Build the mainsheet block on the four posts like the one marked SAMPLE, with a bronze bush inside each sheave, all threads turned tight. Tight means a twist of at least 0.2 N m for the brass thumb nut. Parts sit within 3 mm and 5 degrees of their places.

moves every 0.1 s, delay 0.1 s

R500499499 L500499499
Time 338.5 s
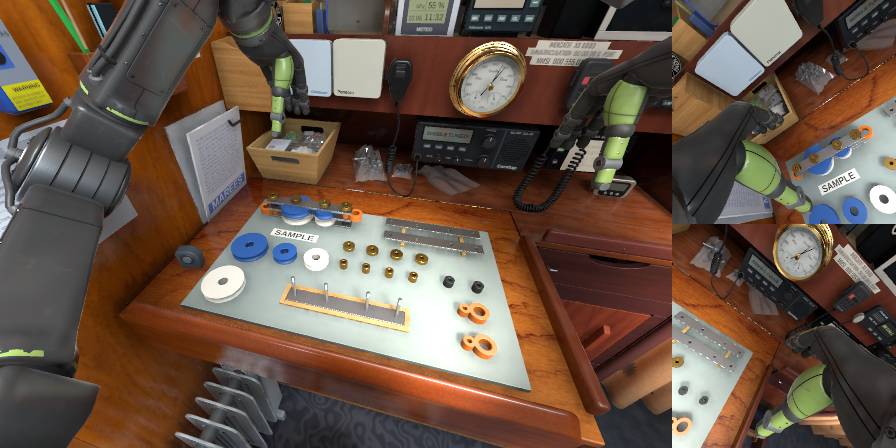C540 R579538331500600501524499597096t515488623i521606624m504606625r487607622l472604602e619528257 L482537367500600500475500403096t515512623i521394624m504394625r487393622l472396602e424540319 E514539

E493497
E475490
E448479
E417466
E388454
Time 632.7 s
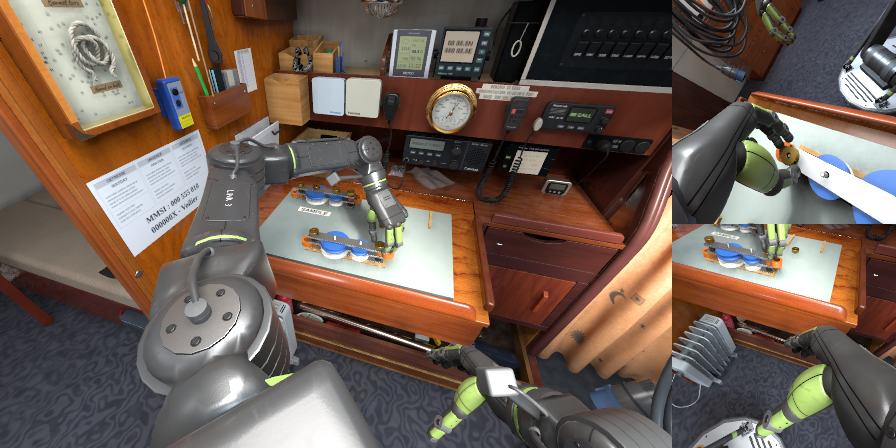C539 R540615292449586505529511595096t515488623i521606624m504606625r487607622l472604602e557626211 L529614373500600500432500573030t515476624i524431625m507431625r490459562l478461557e452556352 E559538

L500498499500449500500r500500502
L500499499500452499500r500500502
L501499498500457499500r500500502l500500501
L501498498500461500500
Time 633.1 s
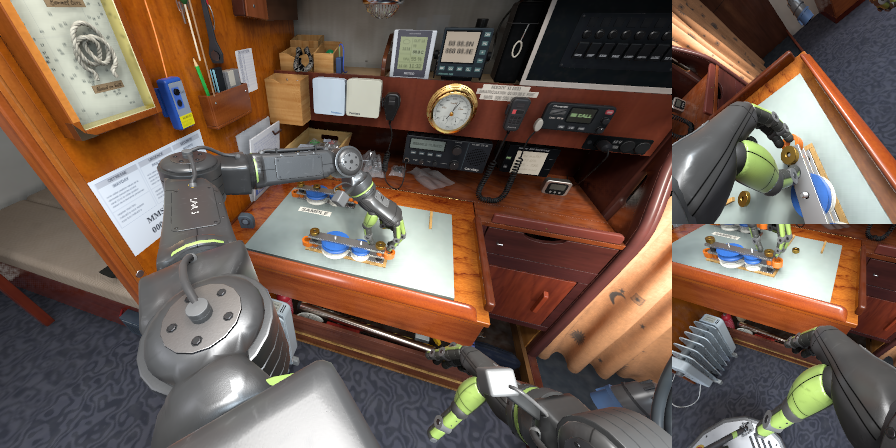C539 R540615292449586505529511595096t515488623i521606624m504606625r487607622l472604602e558626211 L530614373500600501401500511031t515476624i524431625m507430626r490459564l479461559e438557345 E559538

L501498499500464500500r500501501e488503492
L500499500500465500500
L500499499500465500500
L500499499500464500500
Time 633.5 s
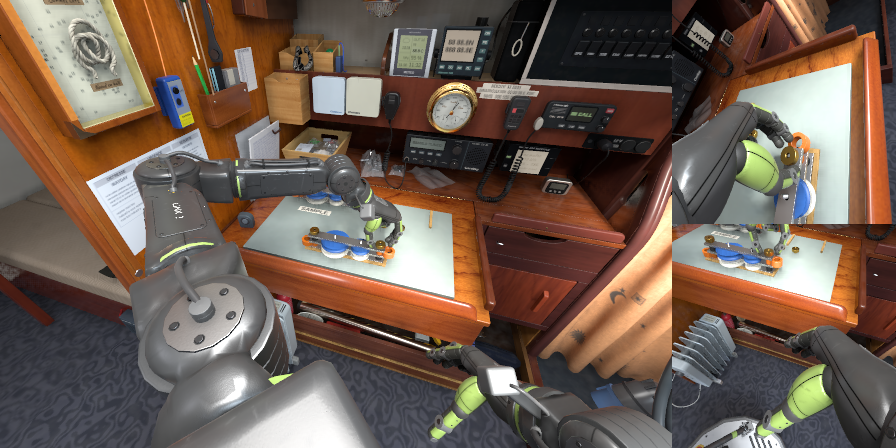C539 R540614292449586505529511595096t515488623i521606624m504606625r487607622l472604602e558626212 L530613373500600500409500459031t515476624i524431625m507430626r490460566l478461560e435556344 E559538

L501499499500461500500
L501499500500457500500
L501499500501452500500e529497516
Re499498498 L501499500501446500500e541494520
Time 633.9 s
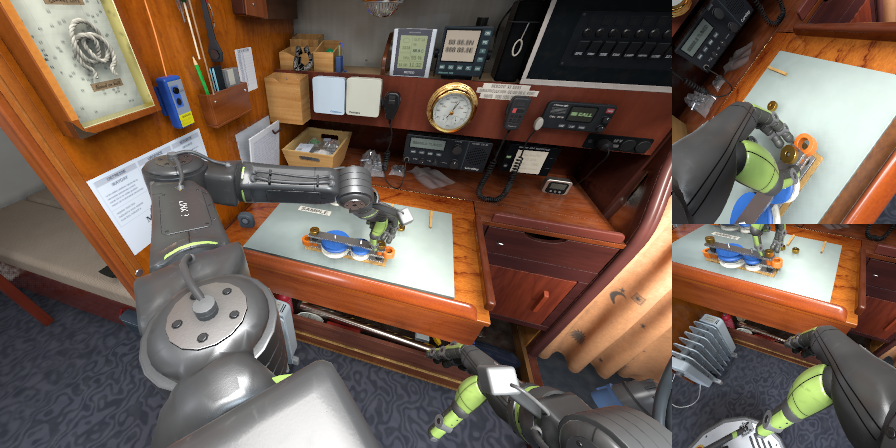C539 R540615292449586505529511595096t515488623i521606624m504606625r487607622l472604602e558626212 L530613373500600500456500410031t515476624i524431625m507430626r490460566l478461560e442556348 E559538

L501500500501446500500
L501500501502451501500
L500502499501463501500t500496501i499505500m500506500
L499501499501481501500
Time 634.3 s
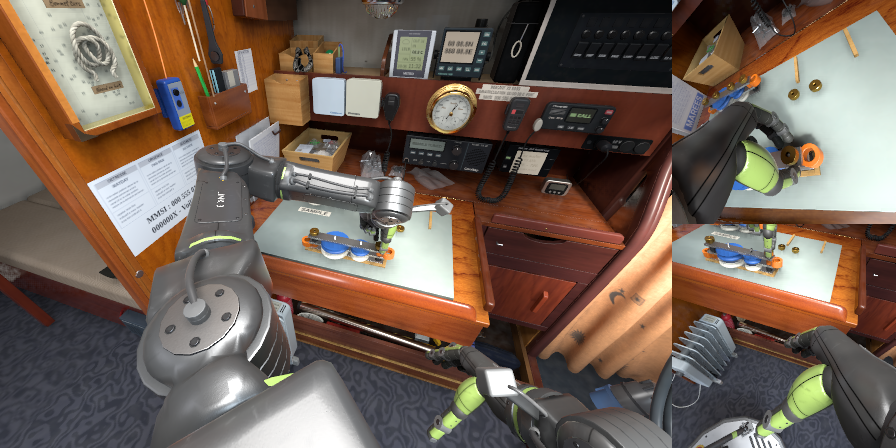C539 R540615292449586505529511595096t515488623i521606624m504606625r487607622l472604602e557626211 L530614373500600502518502402030t515476624i524431625m507430626r490460566l478461560e460555354 E559538

L499501499500495501500t500496500i500505500m500506499
Li500501500m500501500
L499499498500502500500t500493498i500503499m499503499l501500499
L500499498500502500500t500487497i499505499m499506498r500500497l501500497
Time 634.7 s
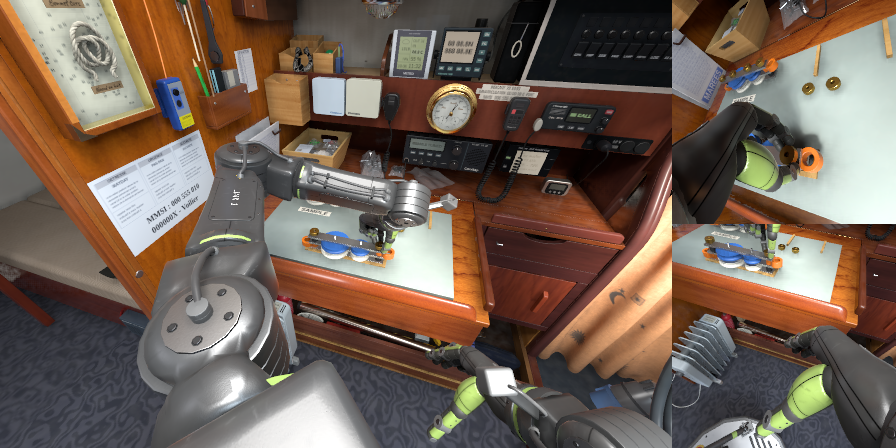C539 R540615292449586505529511595096t515488623i521606624m504606625r487607622l472604602e558626211 L530615373500600502527502404022t516472624i524436625m507435625r490460566l478461560e461555355 E559538

L500499499t501483495i499508497m499509496
Li499508498r500500497
Lm500509497r500500497l501499497
hold
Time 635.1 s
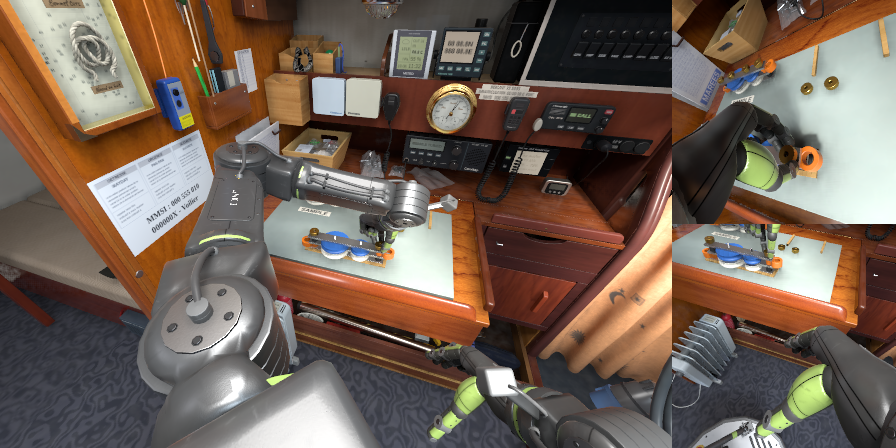C539 R540615292449586505529511595096t515488623i521606624m504606625r487607622l472604602e557626211 L530615373500600502525502403017t516470624i524438625m506437625r490460562l479461556e461555355 E559538

Lr500500497
Lr500499497l500500498
hold
L499499499t500485496r500499497l500500498
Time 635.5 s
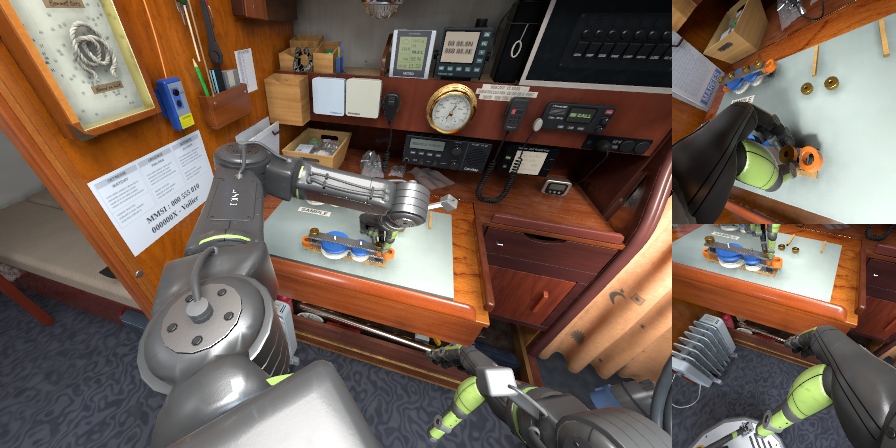C539 R540615292449586505529511595096t515488623i521606624m504606625r487607622l472604602e557626211 L530615373500600502525502403017t516470624i524438625m506437625r490459558l479460553e461555355 E559538

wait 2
Lt501478492i498510497m500511495r500498499l500499499
L499499498500501500500t502467485i497515494m499516492
L499499498500504500500t502466485i497516494m499517492
L498499498500509500500t502466485i498517494m499518492l500499499
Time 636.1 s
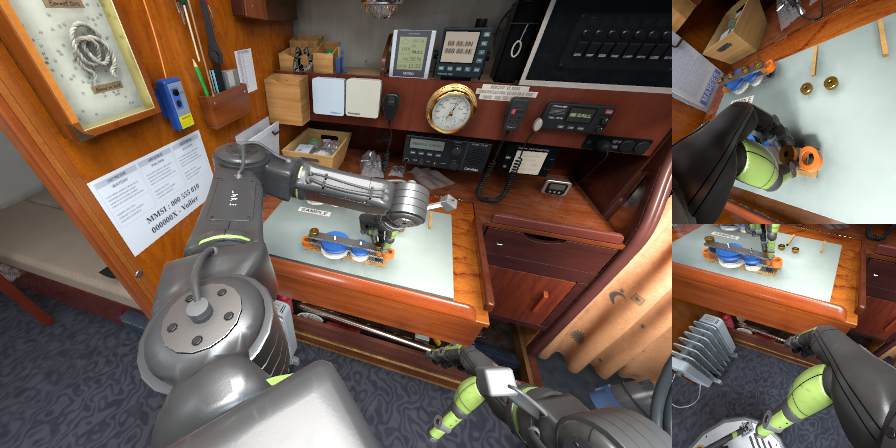C539 R540615292449586505529511595096t515488623i521606624m504606625r487607622l472604602e557626211 L530615373500600502523502403016t516469624i523438625m506437625r490457556l478459552e460556354 E559538

L498498498500513500500
L498498498500515500500
L499499499500515500500
L499499499500514500500
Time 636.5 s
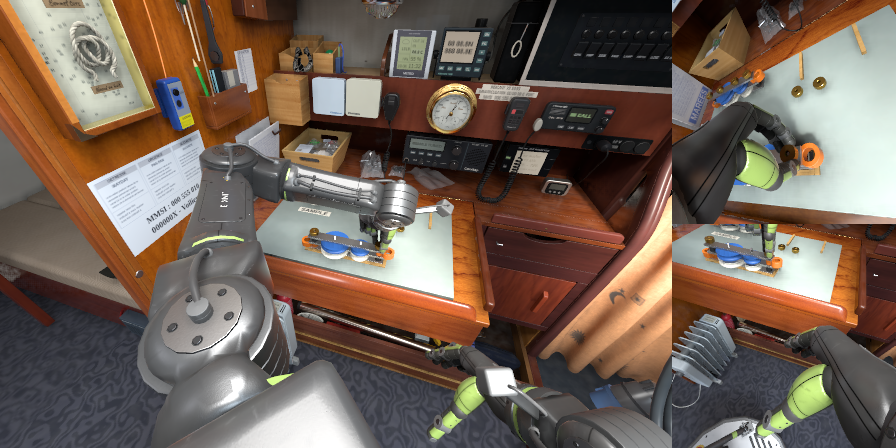C539 R540615292449586505529511595096t515488623i521606624m504606625r487607622l472604602e558626211 L529615373500600502503502400015t518469624i525438625m506439625r490457556l478459551e454556353 E559538

L500499499500511500500
L500499498500506500500t498466484i496517493
hold
hold
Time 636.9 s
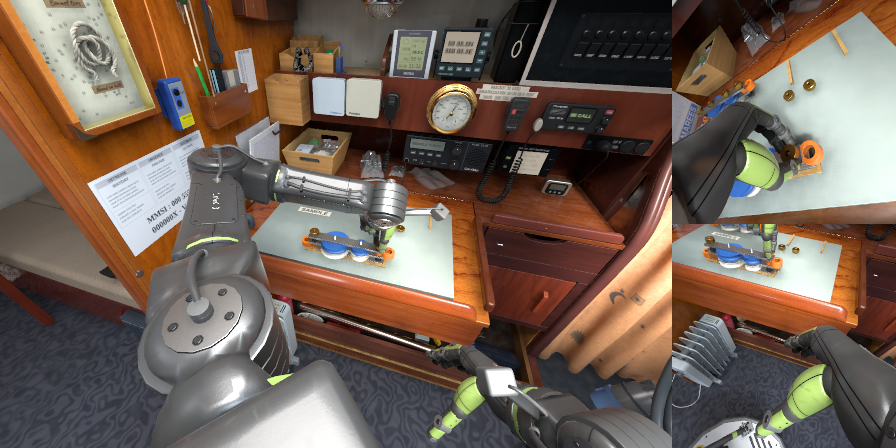C539 R540615292449586505529511595096t515488623i521606624m504606625r487607622l472604602e558626211 L529615373500600501493501400015t519468624i525438625m506439625r490457556l478459551e451556352 E559538

Lt496467485
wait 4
L501499499500503500500
L501499499500509500500t495467485m499515493
L500499498500513500500
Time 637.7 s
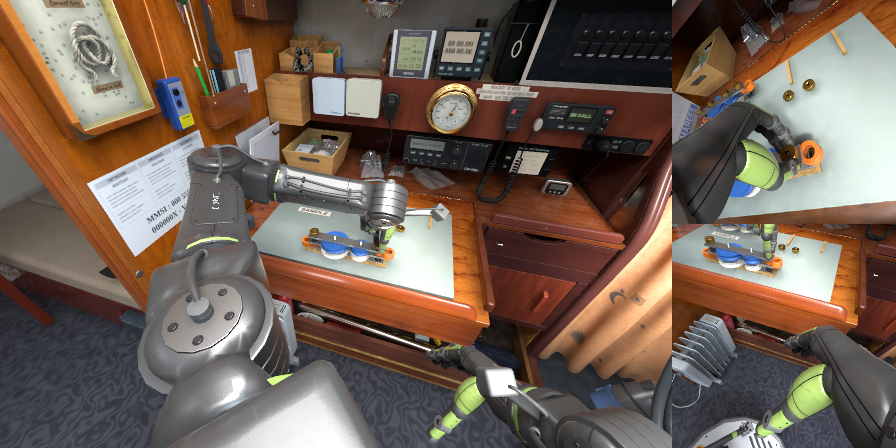C539 R540615292449586505529511595096t515488623i521606624m504606625r487607622l472604602e558626211 L529615373500600501490501400015t519468624i525438625m506439625r490457556l478459551e450556351 E559538

L500499499500514500500
L500499499500511500500
L500499499501506500500
hold
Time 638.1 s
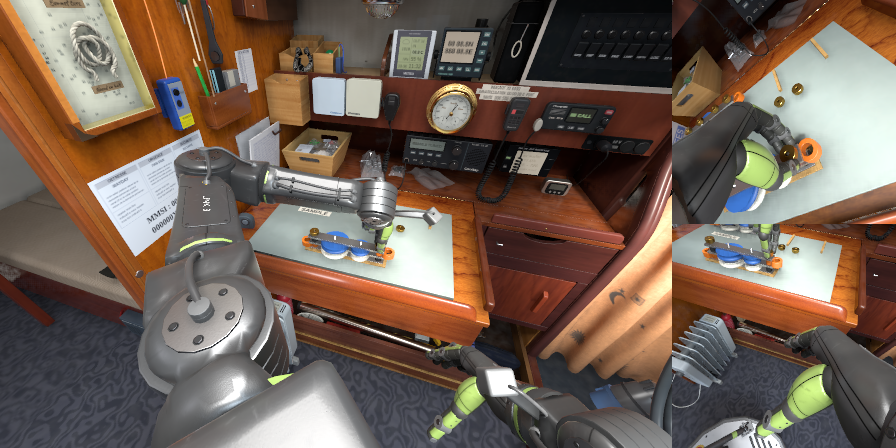C539 R540615292449586505529511595096t515488623i521606624m504606625r487607622l472604602e558626211 L529615373500600502474502404015t518468624i524438625m505439625r490457556l478459551e446556350 E559538

L500499499500501500500
Lt495467485m500516492
hold
L500499499500503500500
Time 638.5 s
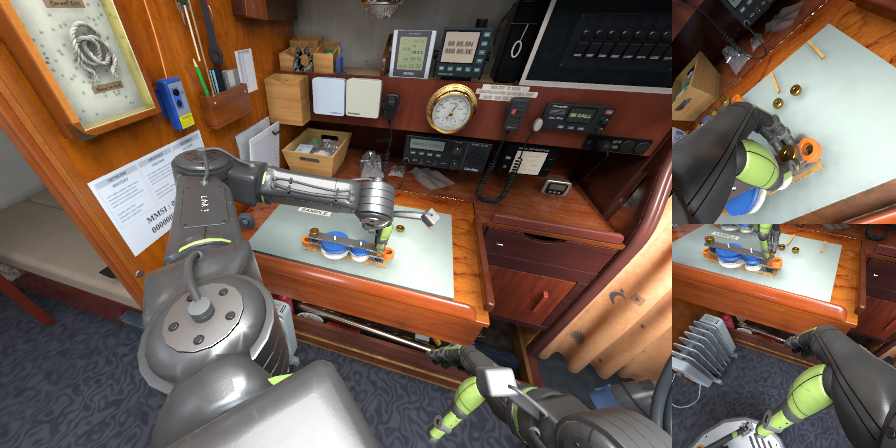C539 R540615292449586505529511595096t515488623i521606624m504606625r487607622l472604602e558626211 L529615373500600502473502404015t518468624i524438625m505439625r490457556l478459551e446556350 E559538

L500499499500508500500
L500499499500512500500
L500499499500514500500
L500499499500512500500
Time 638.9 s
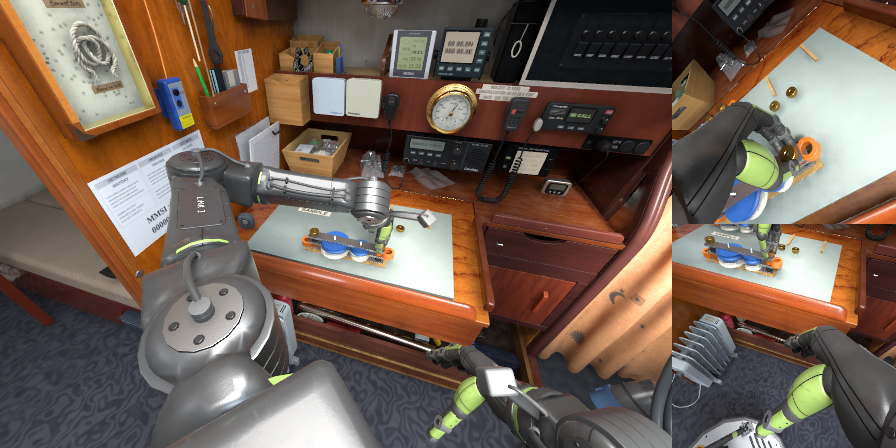C539 R540615292449586505529511595096t515488623i521606624m504606625r487607622l472604602e558626211 L529615373500600502461502408015t517468624i524438625m506439625r490457556l478459551e442557348 E559538

Lt495467485
L500499499500502500500
hold
hold
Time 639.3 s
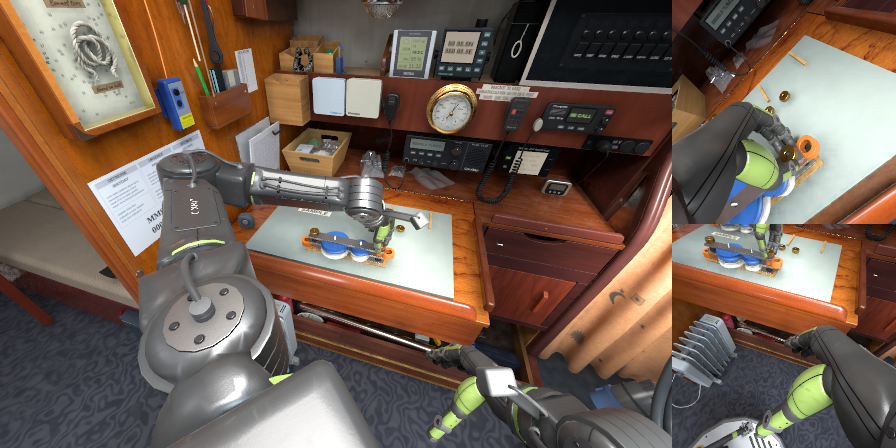C539 R540615292449586505529511595096t515488623i521606624m504606625r487607622l472604602e558626211 L529615373500600502454502411015t516468624i524438625m506439625r490457556l478459551e441557347 E559538

L500499499500503500500
L500499499500509500500
L500499499500513500500
L499499500500514499500
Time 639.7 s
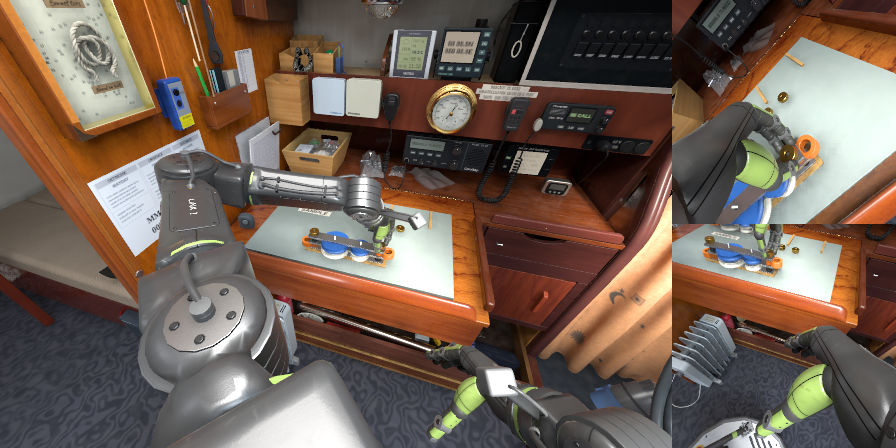C539 R540615292449586505529511595096t515488623i521606624m504606625r487607622l472604602e558626211 L529615373501600502447502415015t516468624i524438625m506439625r490457556l478459551e439557346 E559538

L500499500500512499500
hold
L500499499
hold
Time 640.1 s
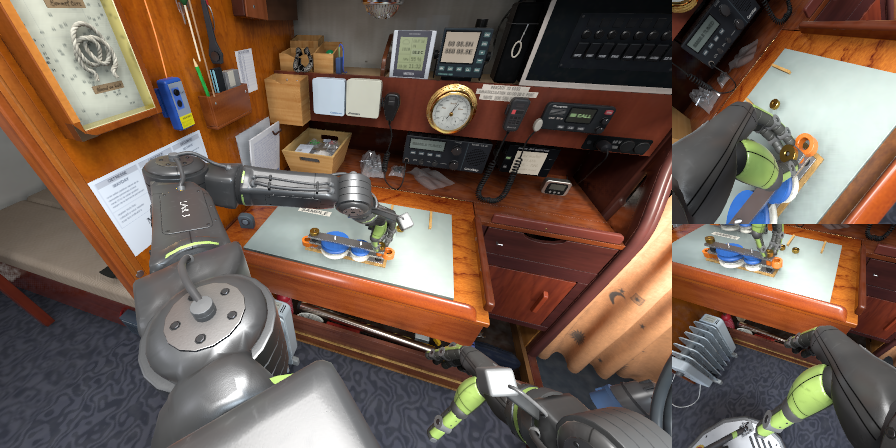C539 R540615292449586505529511595096t515488623i521606624m504606625r487607622l472604602e558626212 L529615373502600502437502422015t516468624i525438625m506439625r490457556l478459551e437557345 E559538

Lt495467485i496518492
L500499499500502500500
L500499499500505500500
L500499499500507500500
L500499499500508500500
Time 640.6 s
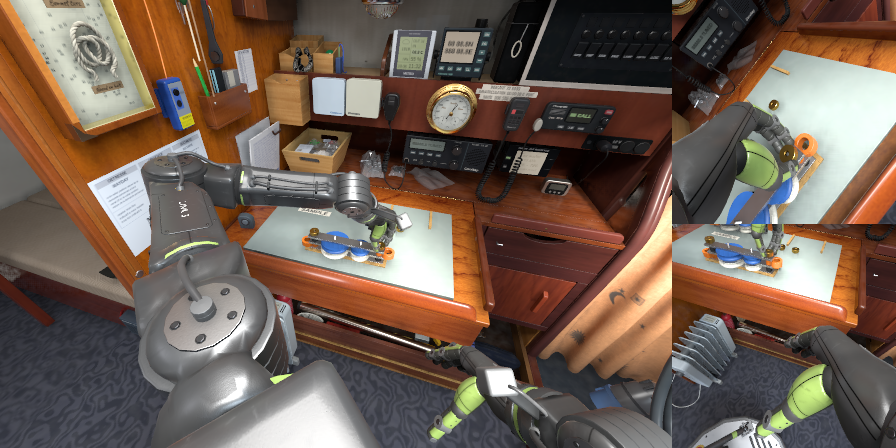C539 R540615292449586505529511595096t515488623i521606624m504606625r487607622l472604602e558626212 L529615373502600501433502426015t516469624i523438625m506439625r490457556l478459551e436557345 E559538

L500499499500507500500
hold
hold
Lt498474490i498515495m500513494
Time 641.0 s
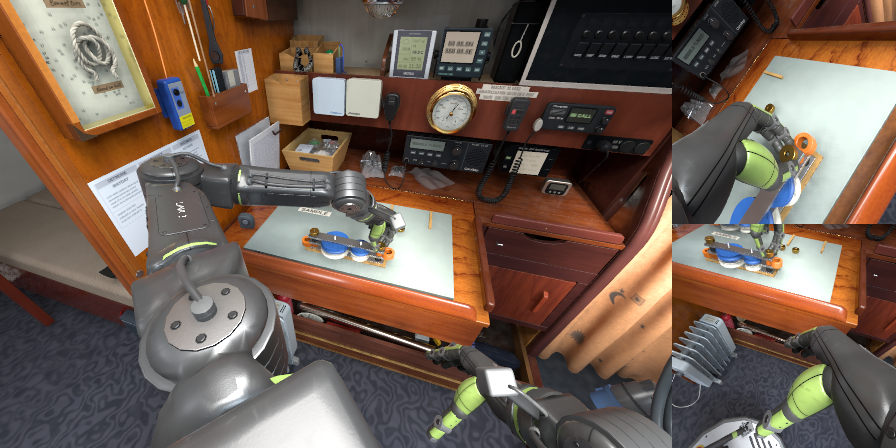C539 R540615292449586505529511595096t515488623i521606624m504606625r487607622l472604602e558626211 L529615373502600501429502430016t516469624i523437625m505439625r490457556l478459551e436557344 E559538

Lt497489497i499506498m500505498
Lt500501500i500499500m500499500
L500499499500501501500t500503500i500497500m500497500
Lt500504500i500495500m500495500
Lt499509500i500490500m500490500r500501504l501502502
Lt499508500m501491500l501502505
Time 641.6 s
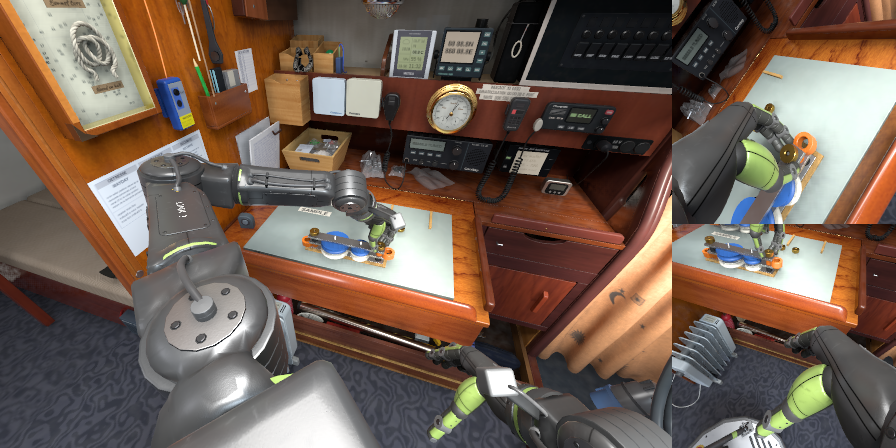C539 R540615292449586505529511595096t515488623i521606624m504606625r487607622l472604602e558626211 L529615373501600501428501430027t516474624i523431625m505433625r490458557l478459551e436557344 E559538

Lt499505500i500497500m501494500r500503504l500501504
Lm501499500r500501505l500499504
Lr500501505l500500504
Lt500499500l501501504
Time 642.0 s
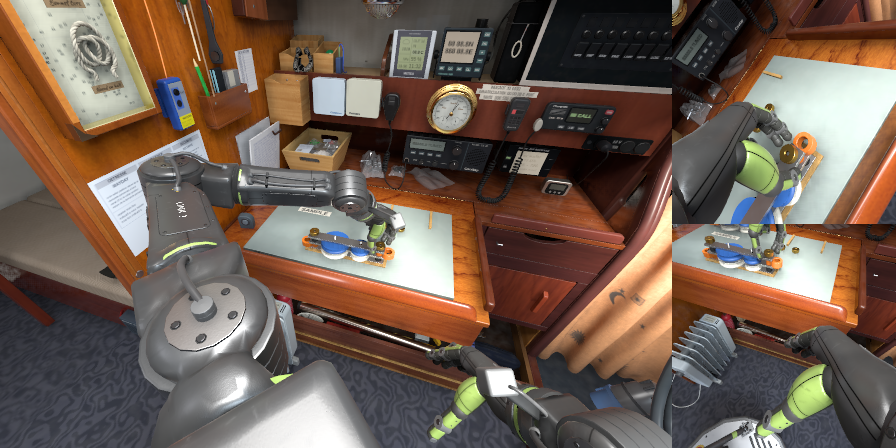C539 R540615292449586505529511595096t515488623i521606624m504606625r487607622l472604602e558626211 L529615373501600501428501430036t515479624i523428625m506428625r490460564l478460558e436557344 E559538

hold
L501498499r500500501
L501496499
L500493499
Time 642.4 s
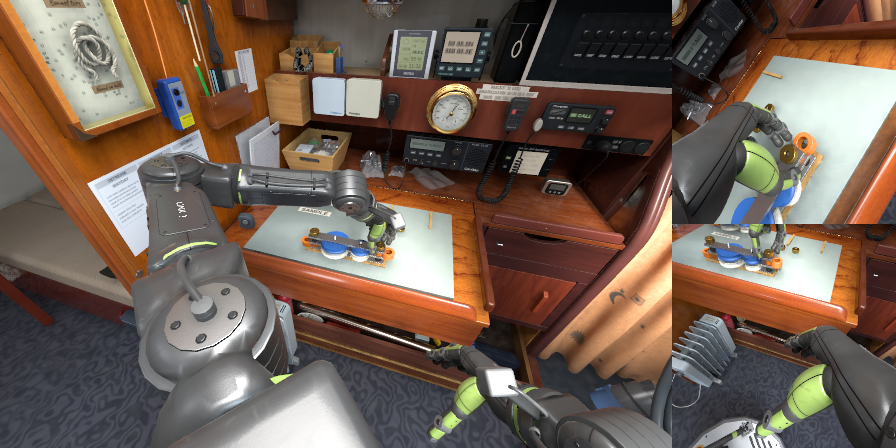C539 R540615292449586505529511595096t515488623i521606624m504606625r487607622l472604602e558626211 L529614373501600501428501430035t515478624i523428625m506428625r490460566l479461559e436557344 E559538

L500491499
L500489499e498503497
L500489499e498503498
L500491499e498501498
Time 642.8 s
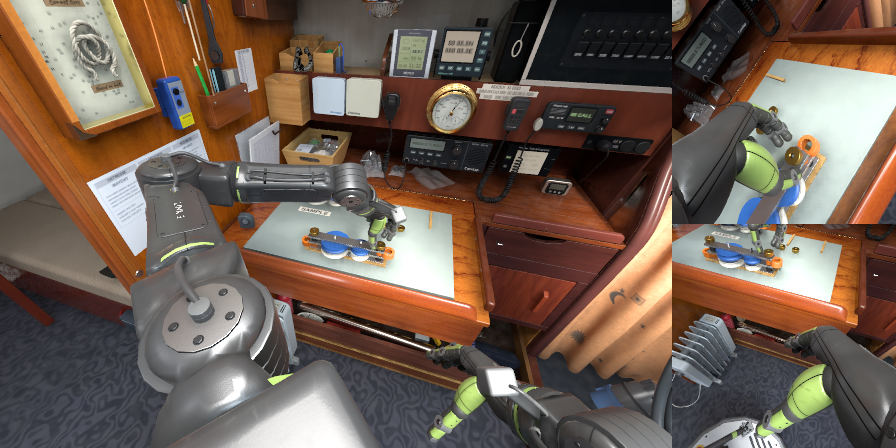C539 R540615292449586505529511595096t515488623i521606624m504606625r487607622l472604602e558626212 L529610373501600501428502430035t515478624i523428625m506428625r490460566l479461559e435557344 E559538

L501494499e499499498
Le499500499
hold
hold
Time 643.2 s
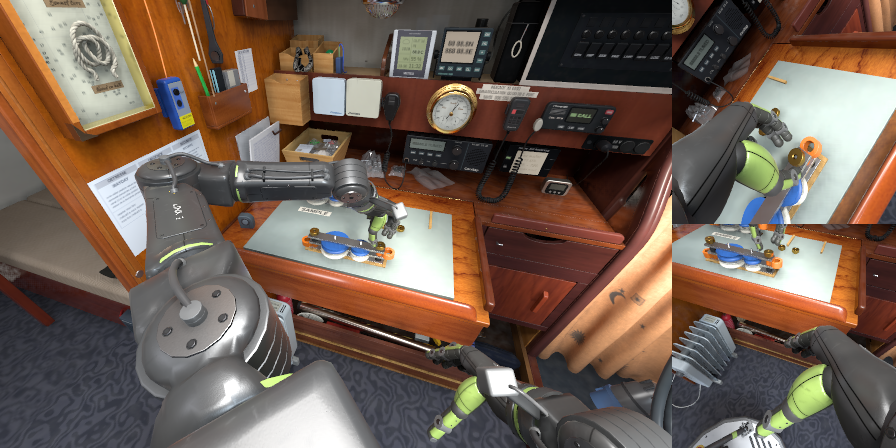C539 R540615292449586505529511595096t515488623i521606624m504606625r487607622l472604602e558626212 L529609373501600501428502430035t515478624i523428625m506428625r490460566l479461559e435557344 E559538

L502494507500494500500
L505489517500488500500
L508490531500484500500
L511496543500481500500
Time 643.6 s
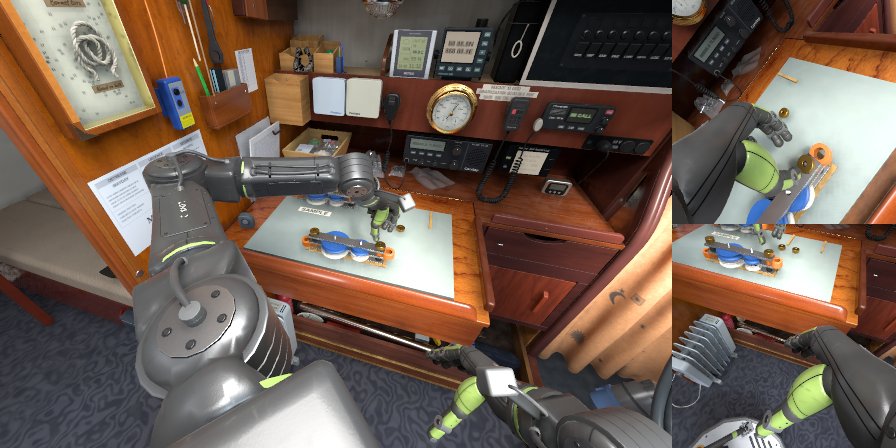C539 R540615292449586505529511595096t515488623i521606624m504606625r487607622l472604602e558626212 L531606381501600501439501421035t515478624i523428625m506428625r490460566l479461559e440556347 E559538

L513504550500480500500
L513511550500480500500
L511520544500480500500
L509527535500480500500e535500510
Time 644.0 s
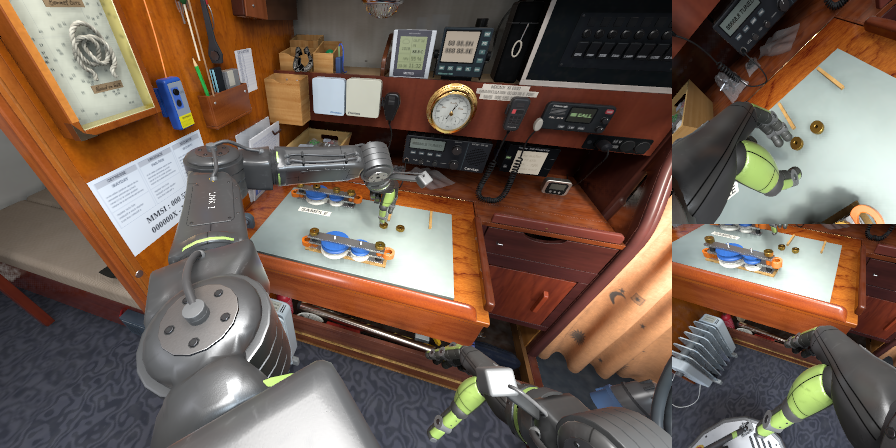C539 R540615292449586505529511595096t515488623i521606624m504606625r487607622l472604602e558626211 L536611401501600500465500406035t515478624i523428625m506428625r490460566l479461559e454555353 E559538

L506527522501482500500e529501508
L502522509501485500500e520503505
L500512501e509504502
L499503499501497500500e503502501
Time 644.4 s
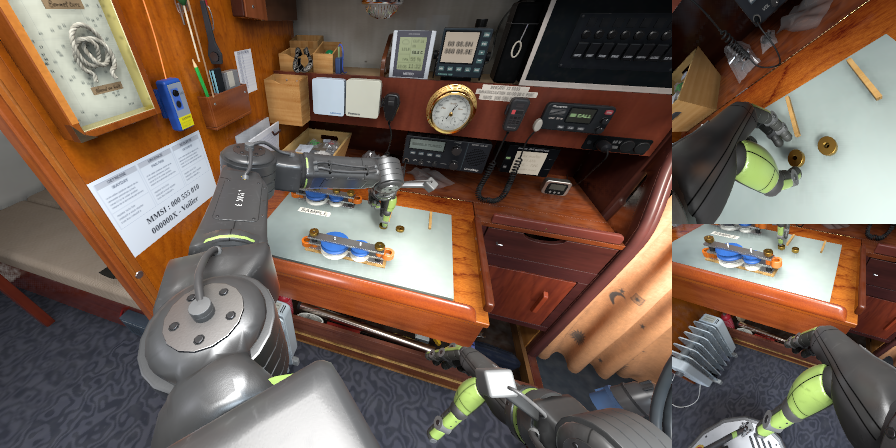C539 R540615291449586505529511595096t515488623i521606624m504606625r487607622l472604602e557626211 L538621407501600500485500401035t515478624i523428625m506428625r490460566l479461559e463556355 E559538

Le501500501
hold
hold
L500502499
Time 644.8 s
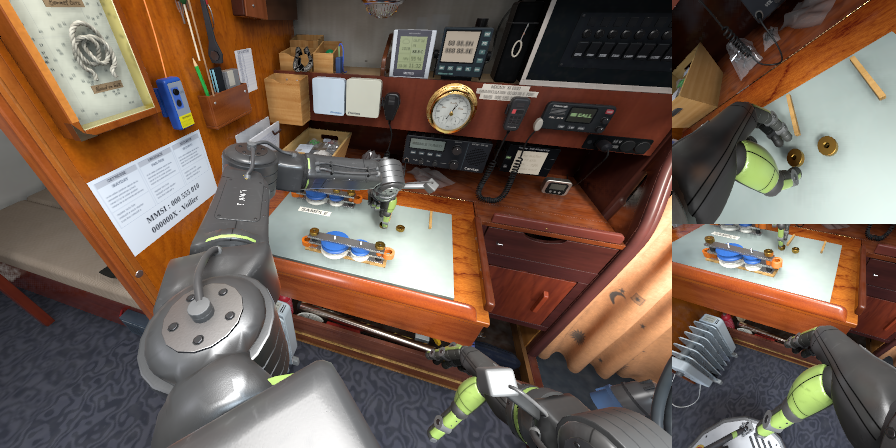C539 R540615292449586505529511595096t515488623i521606624m504606625r487607622l472604602e558626211 L538621407501600500486501401035t515478624i523428625m506428625r490460566l479461559e464556355 E559538

L500506499
L500509499
L500509499
L500505499
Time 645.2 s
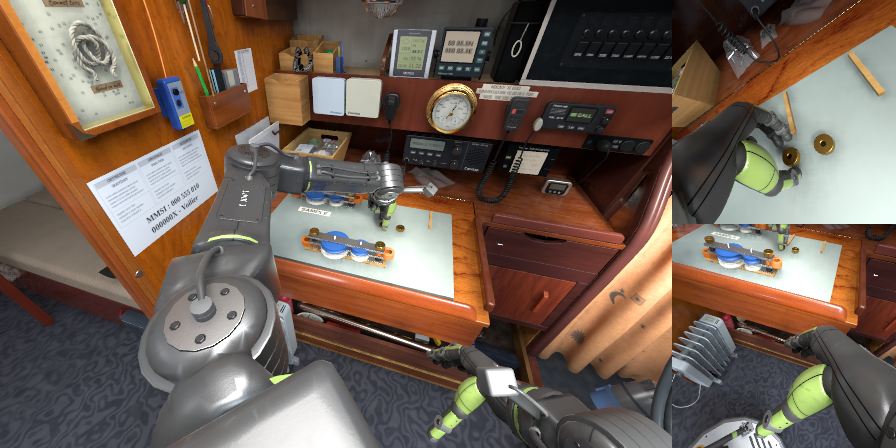C539 R540615292449586505529511595096t515488623i521606624m504606625r487607622l472604602e558626211 L538625408501600500486500401035t515478624i523428625m506428625r490460566l479461559e464557355 E559538

hold
Li501500500
Lt500495500i501504500m500505500
hold
Li500504500m500505500
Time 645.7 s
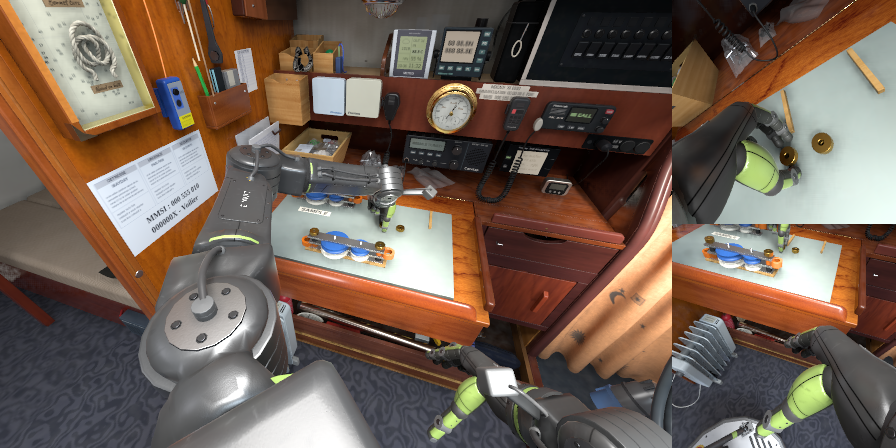C539 R540615292449586505529511595096t515488623i521606624m504606625r487607622l472604602e558626211 L538625408501600500486500401028t516475624i524431625m506432625r490460566l479461559e465557355 E559538

Lt499496500i500504500m500505500
Lt499496500i500504500m500505500
Lt500496500i500504500m500505500
Lt500501500i500504500m499500500
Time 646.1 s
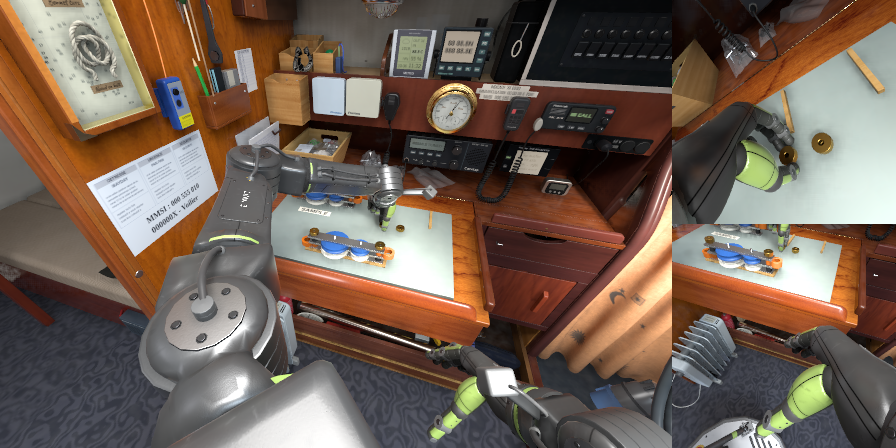C539 R540615292449586505529511595096t515488623i521606624m504606625r487607622l472604602e558626211 L538625408501600500486500401021t515472625i524436625m506436626r490460566l479461559e465557355 E559538

Lt500501500i500504500m500499500
Li500505500
Li500505500
Lt500495499i499501500m500502499
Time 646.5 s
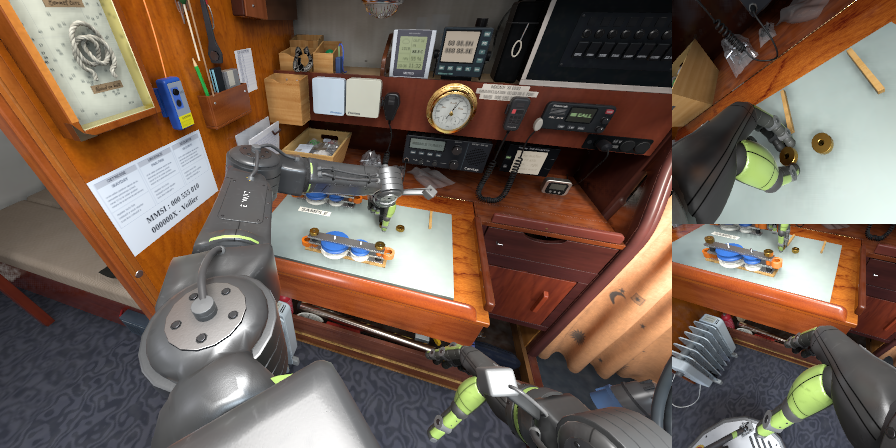C539 R540615292449586505529511595096t515488623i521606624m504606625r487607622l472604602e558626211 L538625408501600500486501401021t515474625i524440626m506435626r490460566l479461559e465557355 E559538

Lt501490498i499501499m500504499r500500498l500499498
Lt501491498i499500499r500500497l500500497
Li499503498
Lt501493498i499505498m500504498r500500497l500500498
